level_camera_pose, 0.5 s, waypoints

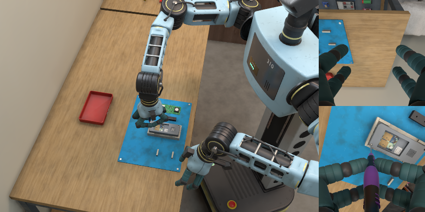R -29 1048 738, 3 100 -1, 96 -2 26, 3, tips 19 -10 108, 19 9 108, -19 5 106, -19 -5 106. L 81 961 500, -35 94 6, -18 0 -98, 65, tips 19 41 131, 19 -41 131, -19 -41 131, -19 41 131. Base. Camera 1135, 0 79 62, 100 0 0
R493762435503600499596498526003t500500500i500500500m500500500r500500500 L520740375465594506482500402065t500500500i500500500m500500500r500500500 B500500500

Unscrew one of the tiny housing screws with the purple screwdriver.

R487762436500600497549498413000t500511493i500483484m500487488r500514488 L520740375465594506482500402066
